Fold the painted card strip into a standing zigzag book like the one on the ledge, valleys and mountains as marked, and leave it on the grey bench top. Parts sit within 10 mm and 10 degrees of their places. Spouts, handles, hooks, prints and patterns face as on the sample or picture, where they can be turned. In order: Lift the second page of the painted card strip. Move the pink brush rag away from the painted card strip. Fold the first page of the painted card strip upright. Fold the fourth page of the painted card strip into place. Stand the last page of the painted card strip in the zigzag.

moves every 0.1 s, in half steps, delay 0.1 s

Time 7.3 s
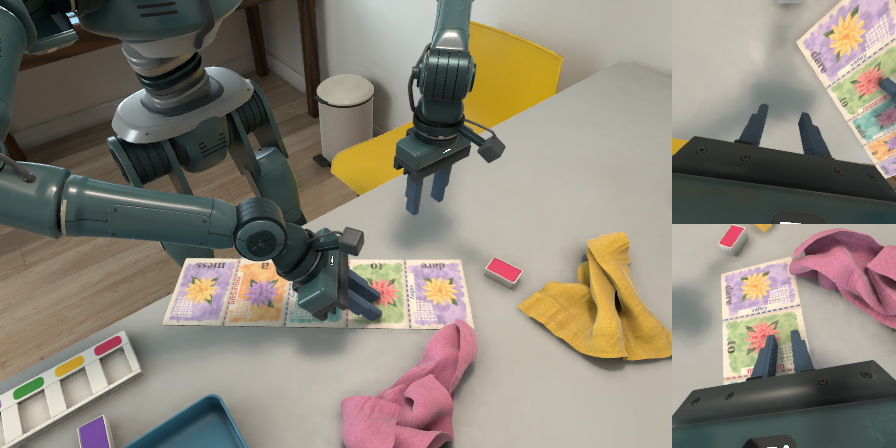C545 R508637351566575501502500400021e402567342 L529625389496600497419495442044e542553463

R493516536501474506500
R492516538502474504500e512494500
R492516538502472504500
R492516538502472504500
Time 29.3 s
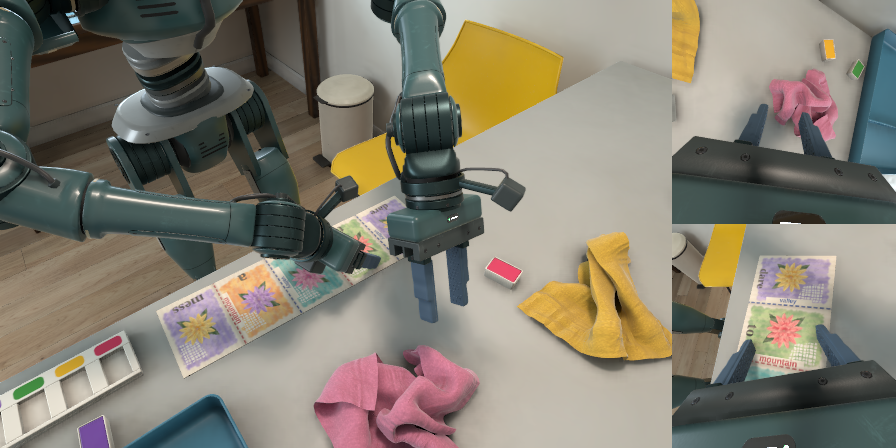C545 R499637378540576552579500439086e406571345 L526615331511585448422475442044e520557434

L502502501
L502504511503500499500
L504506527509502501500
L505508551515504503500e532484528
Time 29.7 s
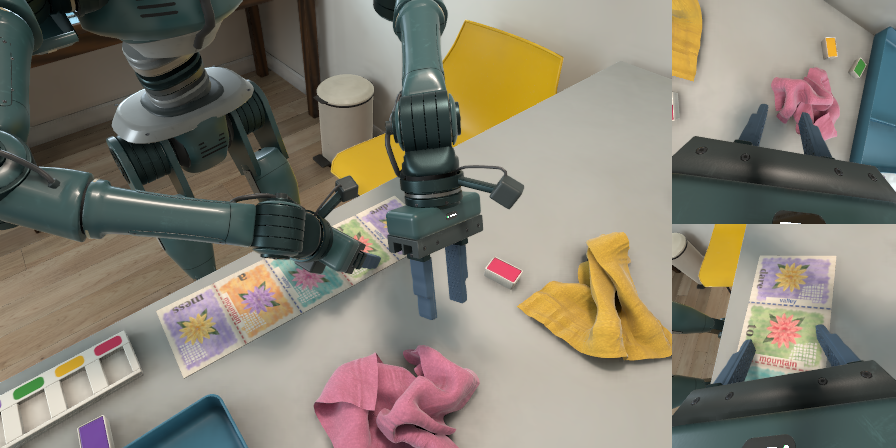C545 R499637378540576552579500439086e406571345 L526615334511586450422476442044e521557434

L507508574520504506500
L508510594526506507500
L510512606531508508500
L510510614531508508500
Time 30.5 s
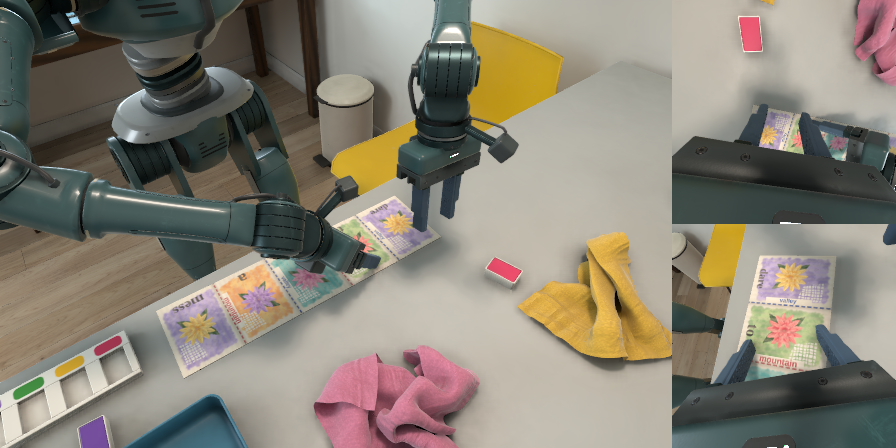C545 R499637378540576552579500439086e406571345 L529619376499599485418491444044e538552455

L505528563518504505500
L503528535512504503500
L502524516
L502514504
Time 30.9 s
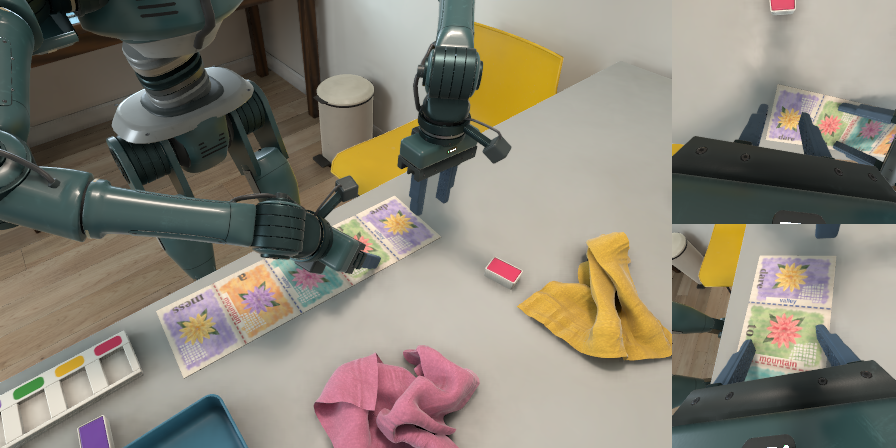C545 R499637378540576552579500439086e406571345 L530624388496600497416495445044e541553461

hold
hold
L501502498
hold
L499502497
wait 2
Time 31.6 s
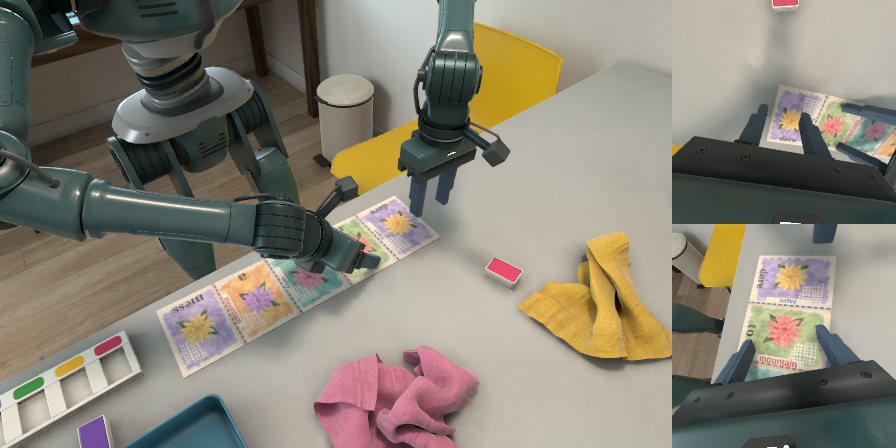C545 R499637378540576552579500439086e406571345 L530625388496600497416495445044e541554461

hold
L502506497
L502514497
L502524494
L503534492502502501500
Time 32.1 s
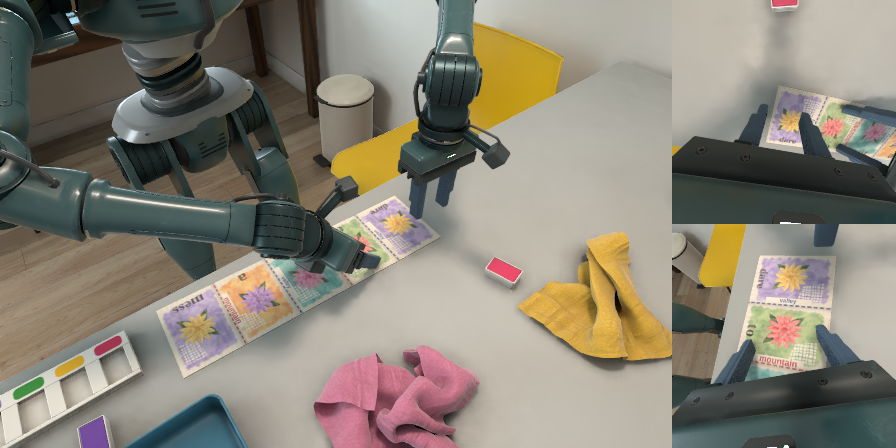C545 R499637378540576552579500439086e406571345 L530627388496600497416495445044e541554461

L503540492
L503540492
L502534494
L500526496
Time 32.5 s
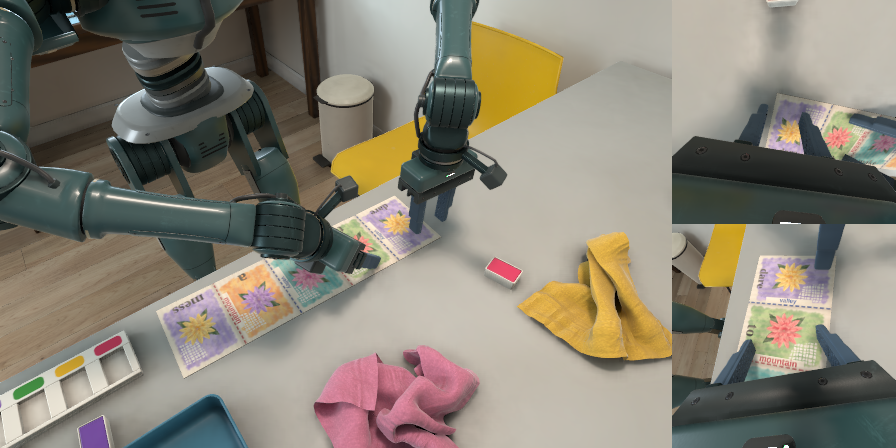C545 R499637378540576552579500439086e406571345 L531634386496600498416495446044e539559459

L500520500
L501516498
L501512498
L501512498
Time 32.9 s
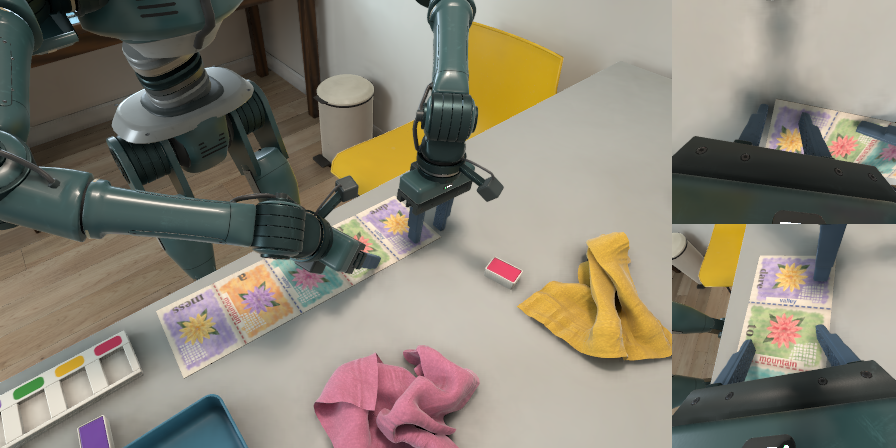C545 R499637378540576552579500439086e406571345 L531639386496600497416495446044e538561458

hold
hold
hold
hold
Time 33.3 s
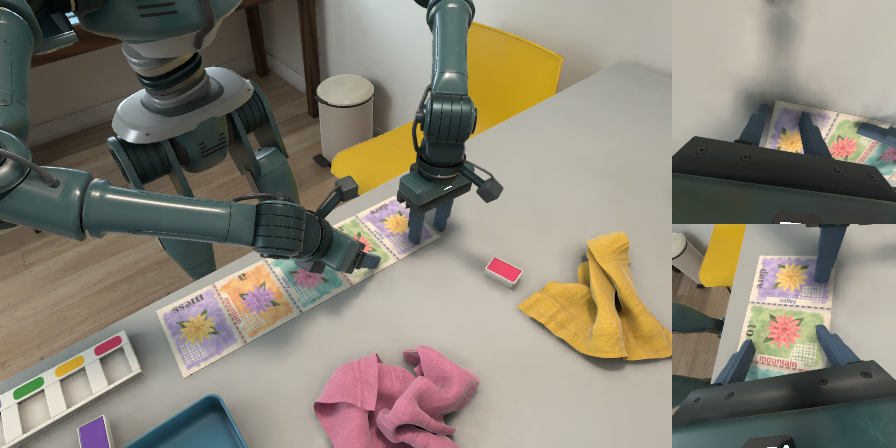C545 R499637378540576552579500439086e406571345 L531639386496600498416496446044e538561457

L498510496500502500500
L492508495
L488508490
L482506488
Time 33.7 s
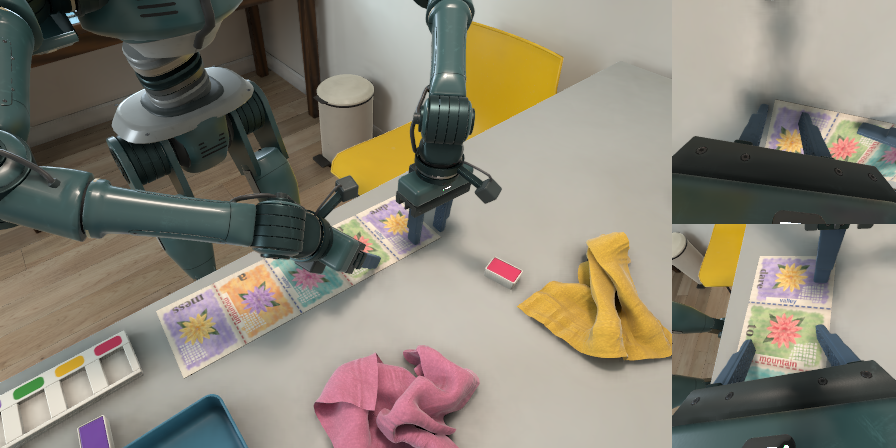C545 R499637378540576552579500439086e406571345 L530639386497600498416497446043e538561457

L483506489
L490504493
L492498495
L492494495
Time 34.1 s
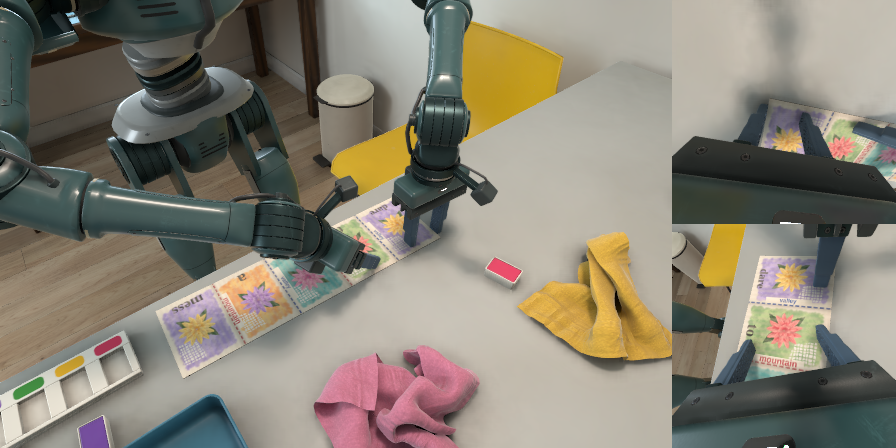C545 R499637378540576552579500439086e406571345 L529639385497600498416497446045e537561456

L492494495
hold
hold
L493490493
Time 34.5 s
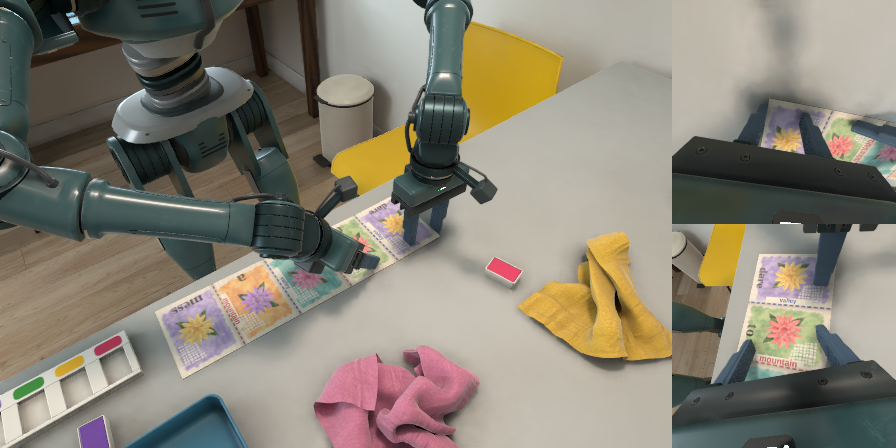C545 R499637378540576552579500439086e406571345 L529638385497600498416497446045e537561456

L493482493
L491478492
L490480493
L488480492
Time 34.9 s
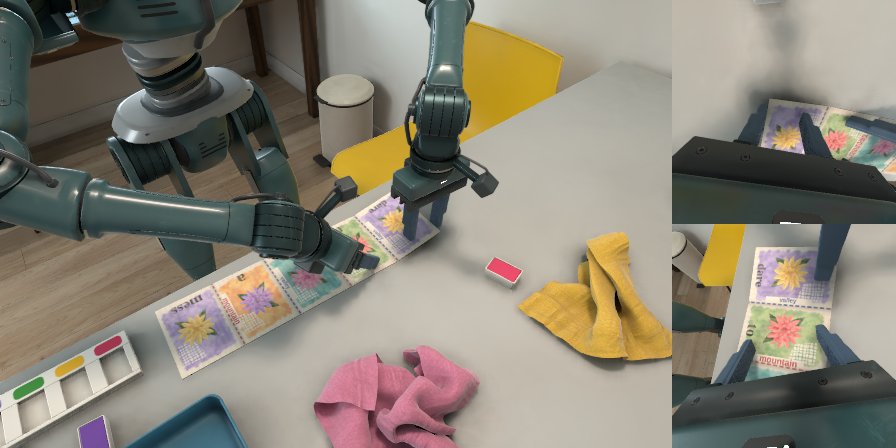C545 R499637378540576552579500439086e406571345 L528634384497600498416497446045e538559456

L490482493
L498488496497500505500
L508498503
L515524510498502506500
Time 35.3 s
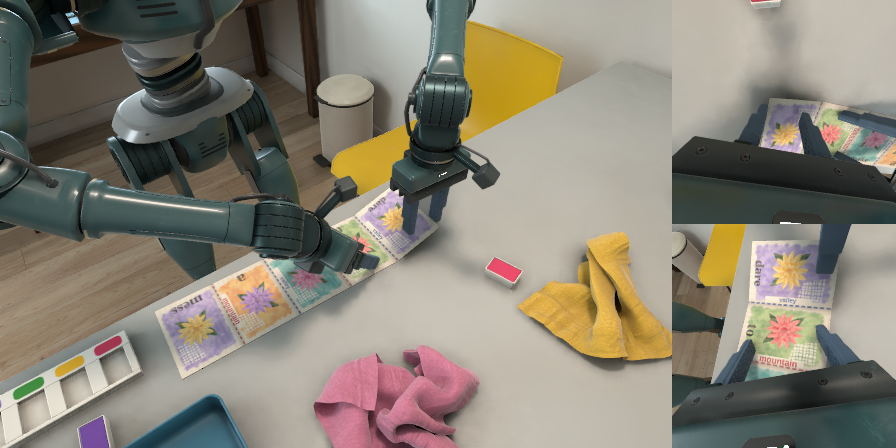C545 R499637378540576552579500439086e406571345 L528631384496600497416495446044e538557457

L517544511498500506500
L513534506498500503500
L506512502
hold
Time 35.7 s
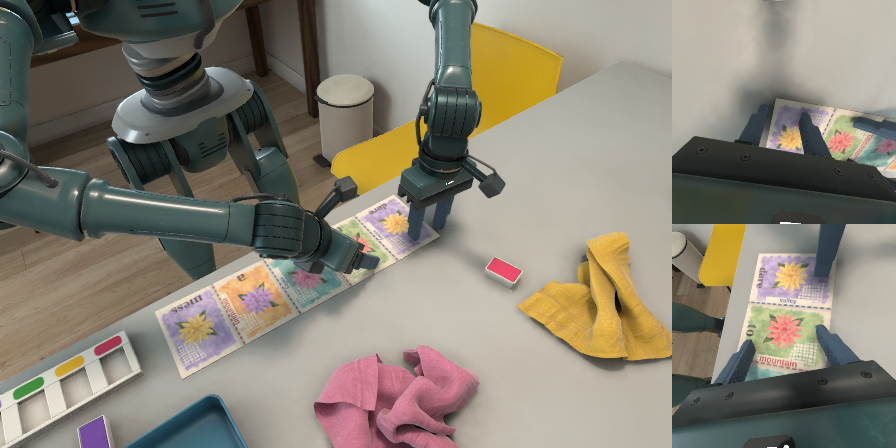C545 R499637378540576552579500439086e406571345 L530637386493600496416492447044e539561459

L501502498
L501504498
L498512496
L494518494
L491514492
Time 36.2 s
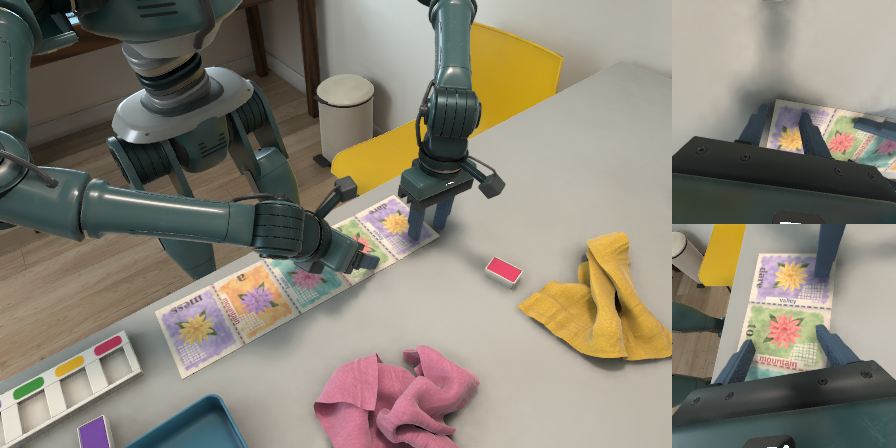C545 R499637378540576552579500439086e406571345 L530638386493600496416492447044e539561459

L489506491
L488502490498500503500
L491496492496500507500
L494486494492500512500
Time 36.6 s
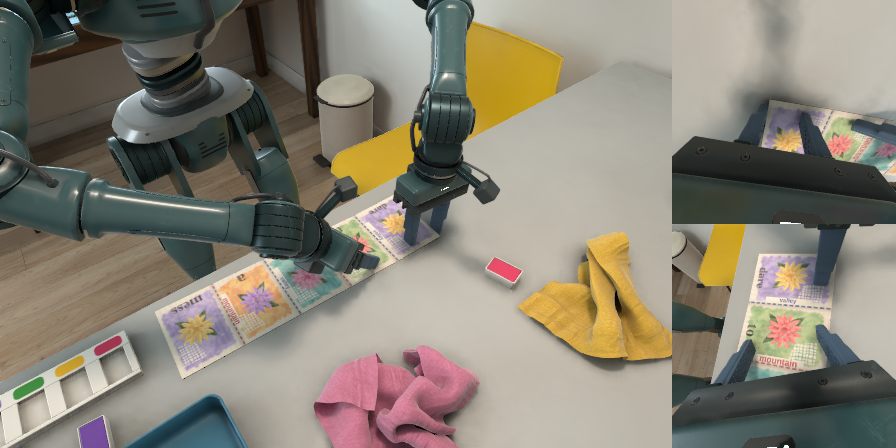C545 R499637378540576552579500439086e406571345 L529639385494600496416492447045e538562457

L494478494489500517500
L493476493486500522500
L492474495485502526500
L490472493488504530500
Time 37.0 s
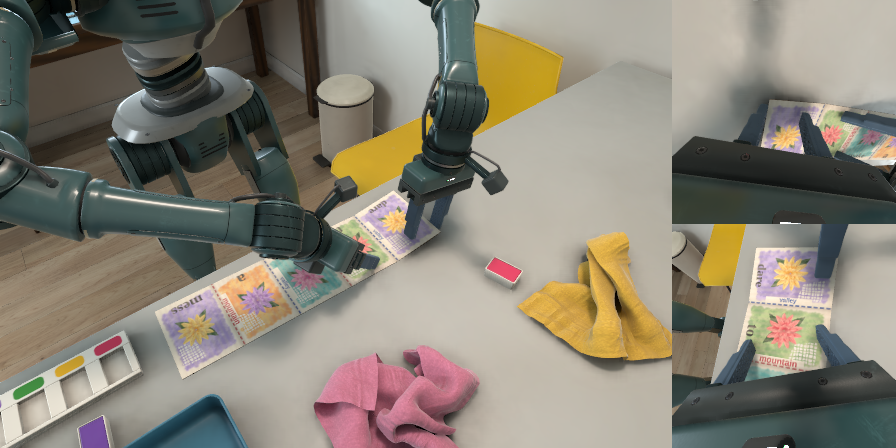C545 R499637378540576552579500439086e406571345 L528634384483598489418480447045e540562462

L488476492493504533500
L487480491495506537500
L487482491497508538500
L488486490499512538500
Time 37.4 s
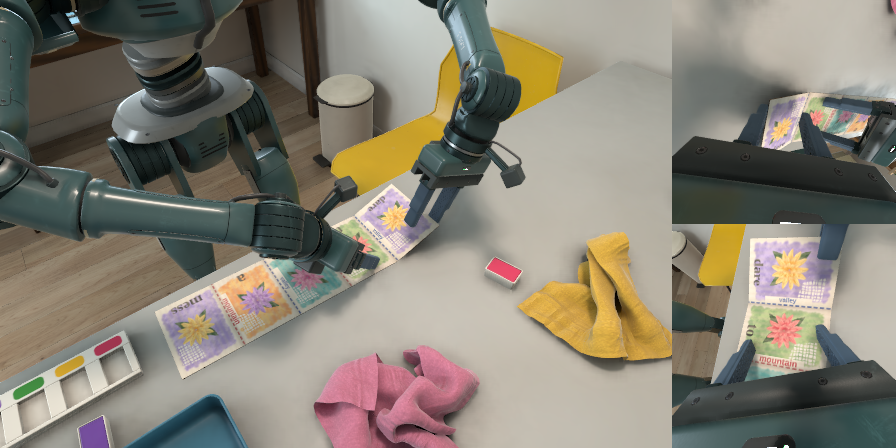C545 R499637378540576552579500439086e406571345 L527629384461591484424458451045e540564465

L489490491503516535460
L491494492507518533460
L494498494509516530460
L498498496507510519467
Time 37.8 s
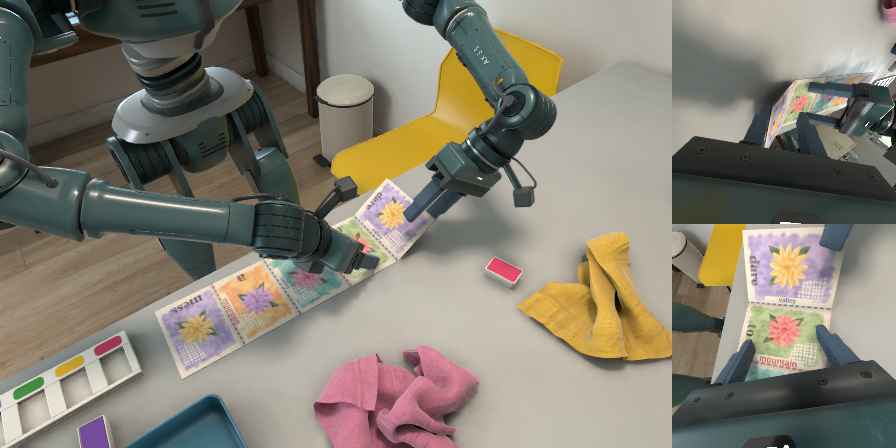C545 R499637378540576552579500439086e406571345 L525626382437577492432440458033e535568455

hold
hold
L501502498
hold
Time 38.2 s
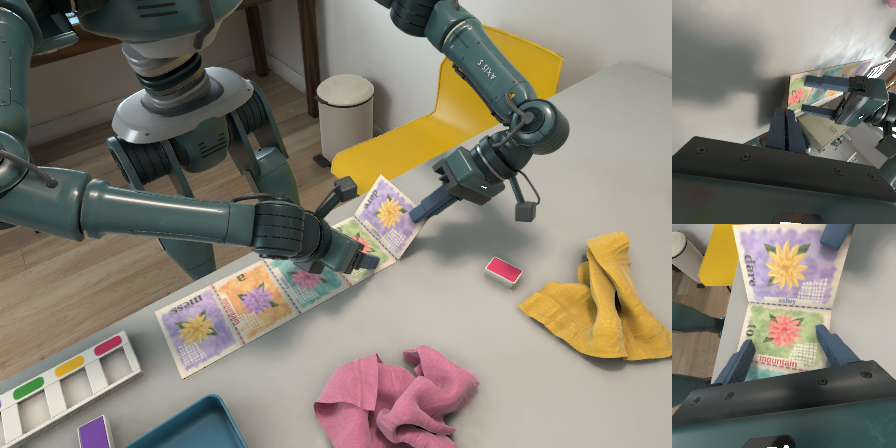C545 R499637378540576552579500439086e406571345 L524626382430572497436435459001e530568448

hold
R493514500
R491502499 L503502499
R488478497 L502500501496500500500
R484450495501500503460e484464485 L502496504489500498500
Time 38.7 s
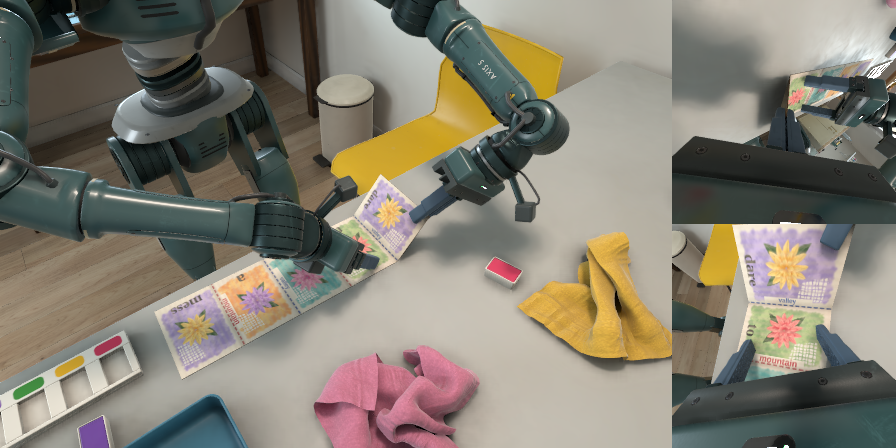C545 R498636378539576552580500439086e406570344 L524626382430571497436435459001e530569449

R481430492502504501460e473450480 L501490510481500497500
R473428494502508501461e463454480 L500486514472502499500
R461430494499512502500 L500482519462504499500
R451434495499516502500 L498478522454504497500
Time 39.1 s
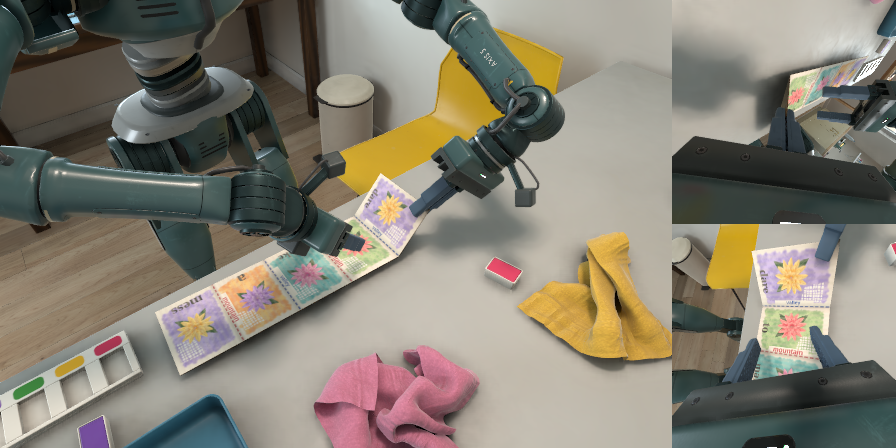C545 R494623376539577551578502437065e399561340 L524623384431571487435431469001e536569459

R444440497500520500500 L495476526448506495500
R439444499500522500500 L493478529443510496500
R438446500499524502500 L492482531443514496500
R440450501499522502500 L492484531444516495500
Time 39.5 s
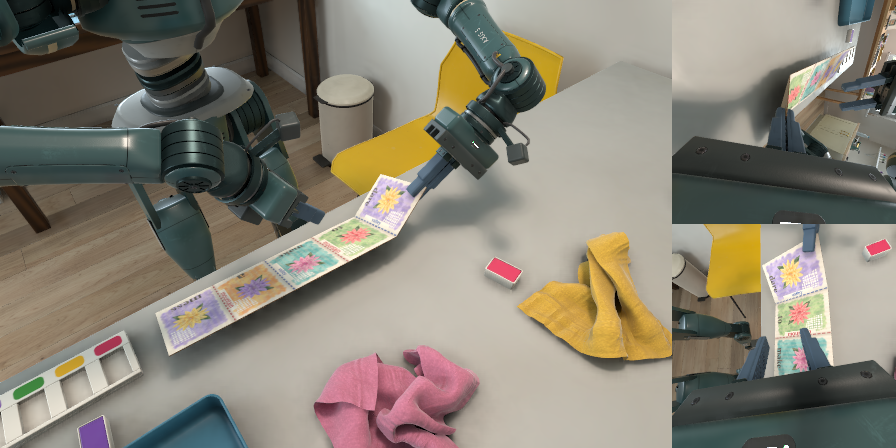C545 R481610375546577543567501426045e383552338 L523618389431563464432426500000e542573480

R446458506500518500500 L489484531447516490500
R456468509500514500500 L484484532450512482500
R471480512500508500500 L480486535453506477500
R482490512500504500500 L478488538457502474500
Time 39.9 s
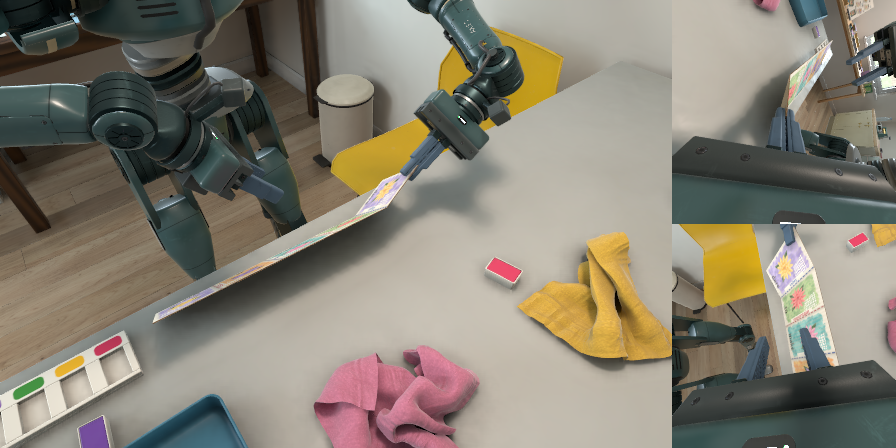C545 R470600376552578536556501417045e368546339 L521614396432552448428440535000e541577497

R493496507 L478492538458502473500
R497500501 L476496537458502473500
L476500537461500475500e483488567
L478502534466500478500
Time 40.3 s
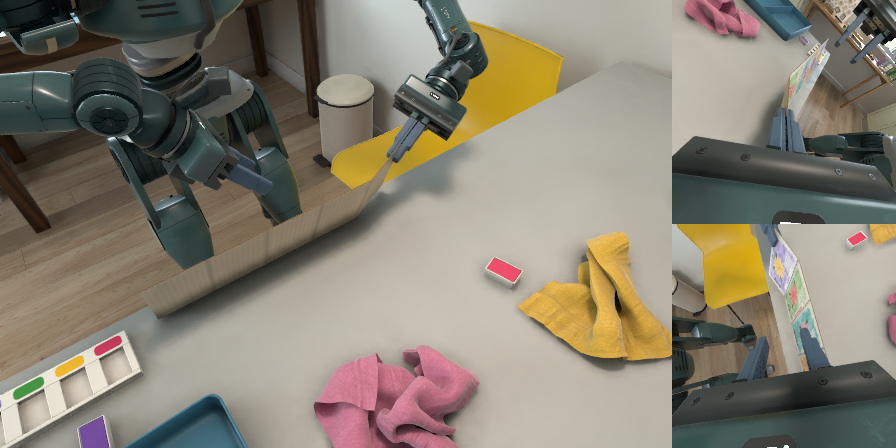C545 R467599378553578535554501416045e366545340 L516612404441544432419471551000e538576515

L484504528471500481500
L489506521477500485500
L491504513485502490500
L493504510492502495500
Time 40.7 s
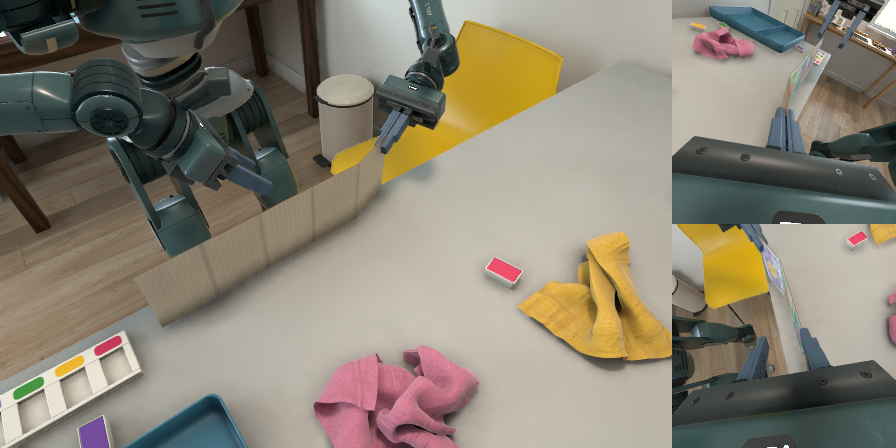C545 R467599378553578535554501416045e366545340 L512612411447536423416495555000e534575525

L497502505495500497500
hold
hold
hold
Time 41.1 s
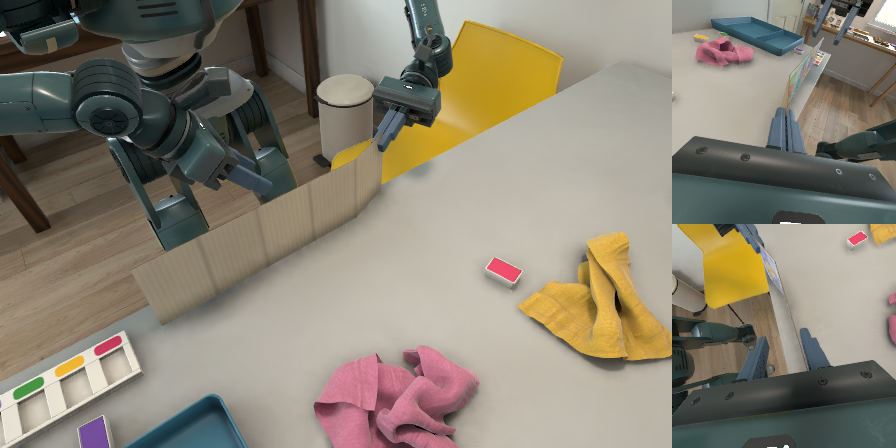C545 R467599378553578535554501416045e366545340 L511612412448534421417500555000e533575527

R502504497
R504510493500496500500
R506520487500494500500
R506526483501492498500
R505532484501492498500
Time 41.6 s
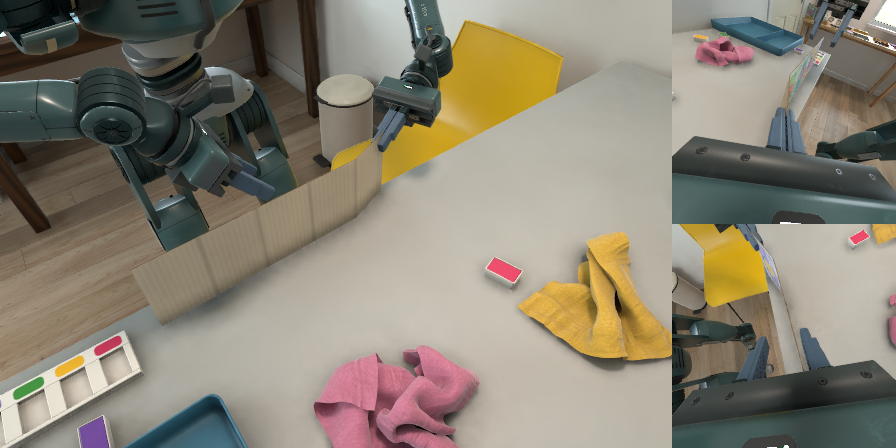C545 R468601376552578536556501417045e367547340 L511612412448534422417500555000e533575527

R505536489501494498500
R504532493500496500500
R502528497500498500460e508504498
R501520498500500500460
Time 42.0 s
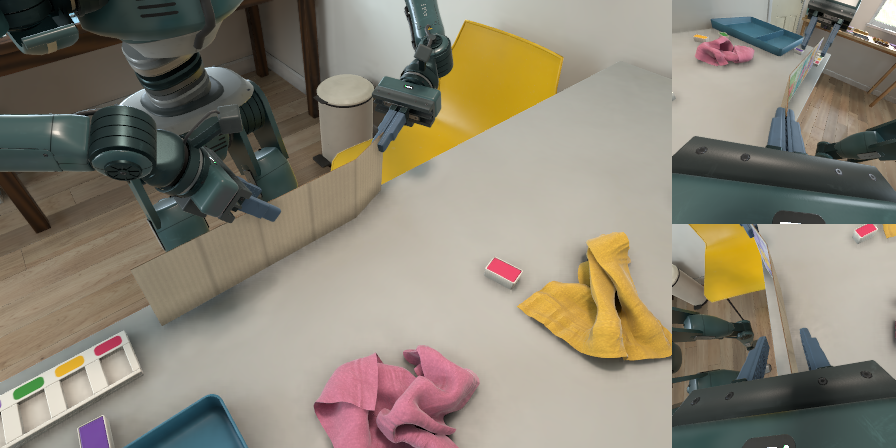C545 R469608374551577539560501420045e368550340 L511612412448534422417500555000e533575527

R499512497500500500460
R500506500500500500465
hold
hold
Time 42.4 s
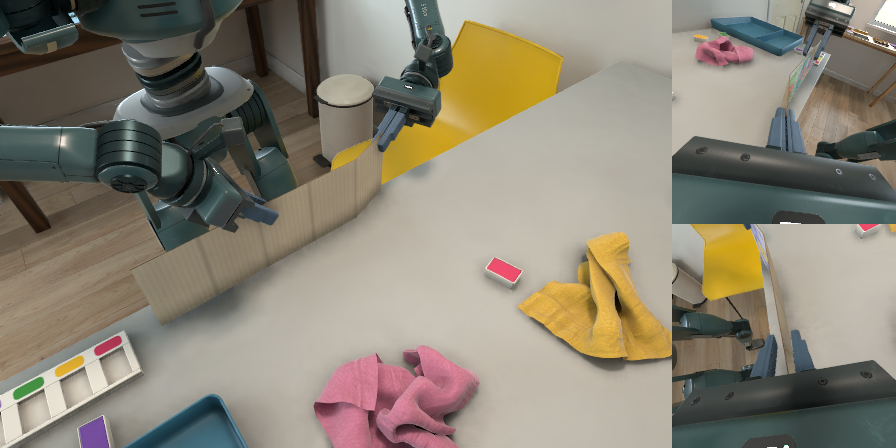C545 R469611374551577539561501420017e369550339 L511612412448534422417500555000e533575527

hold
hold
R500498500 L505500489
R500496500 L514498475
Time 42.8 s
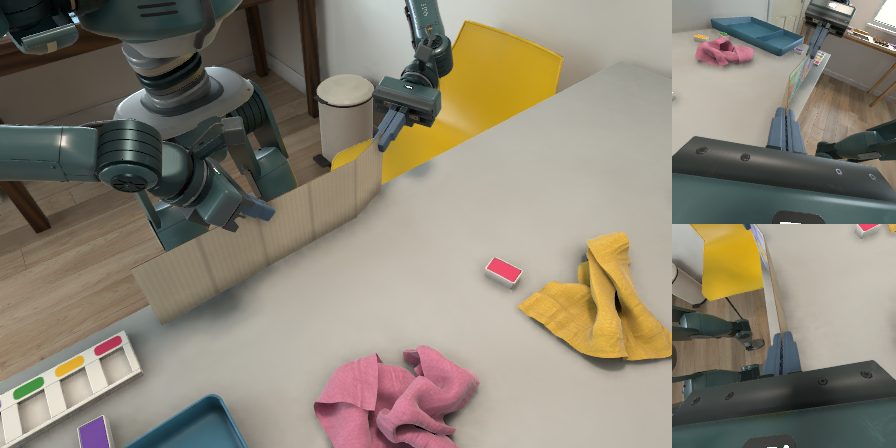C545 R469611374551577539560501420001e369550339 L511612412448534422417500555000e533575527

R500494500500498500500 L518496457500502500500
R500494500500496500500 L519494441
R503496499500492500500 L511496428500504500500
R504498498500488500500 L499500421
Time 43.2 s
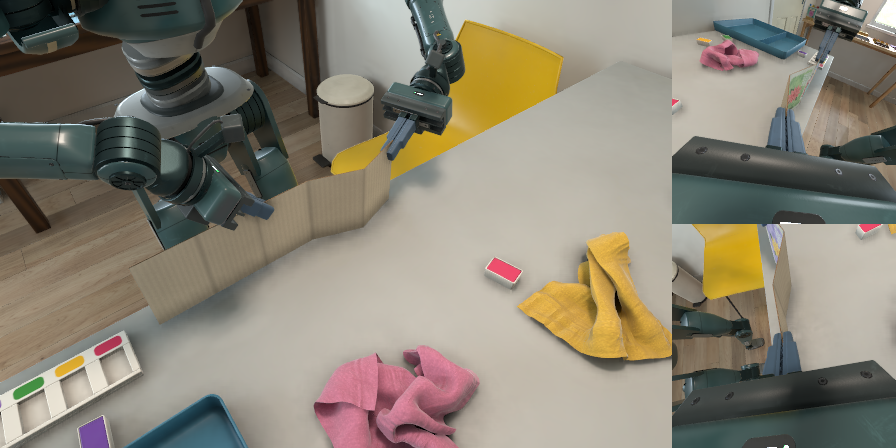C545 R469610374550577539561500421001e369550339 L515612403447534422417500556001e535579519

R505500496500486500500 L480500420501504498500
R505500496500484500500 L465500422501506498500
R503500495500484500500 L448502433500506500500
R505500496500484500500 L436502444500506500500
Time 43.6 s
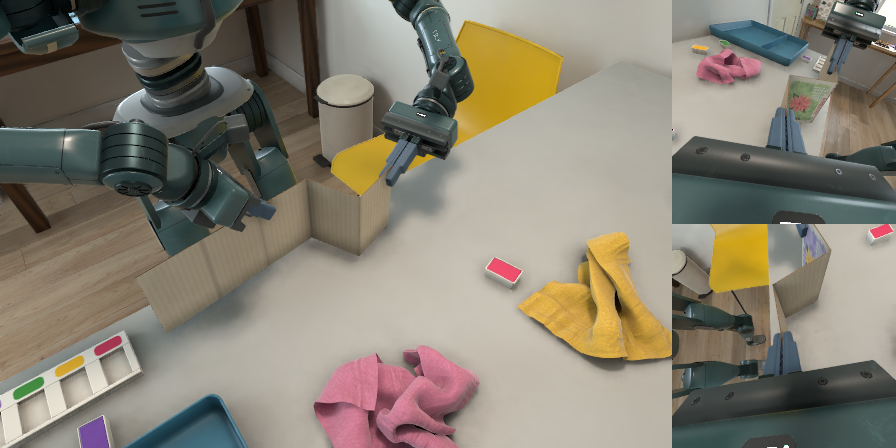C545 R470610373546577545569501428001e371551339 L511611386445534424419499559001e536585502

R504500498501486498500 L428500460501506498500
R504498498501490498500 L425500475
R501498498500492500500 L426500490498504499500
R503498499500494500500 L431500503
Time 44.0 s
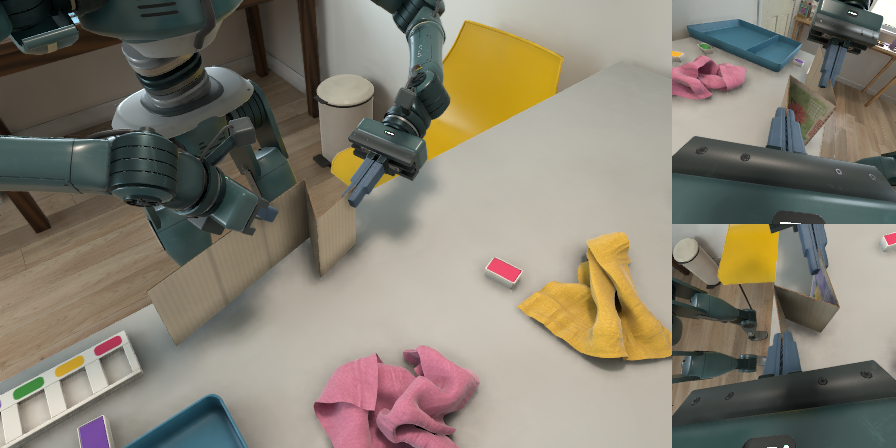C545 R470610372541577549577501436001e374552339 L496611377442534426421499562001e536587491

L445502512e508488498
L454502516e510486499
L467502514e505492503
L475500513
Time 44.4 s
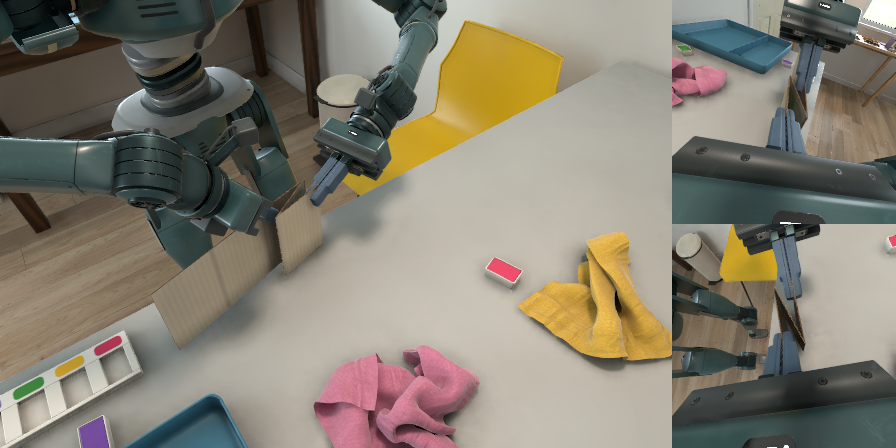C545 R471610372539577550578501438001e375552338 L483611379441533427422500563001e537586490

L485502509
hold
hold
hold
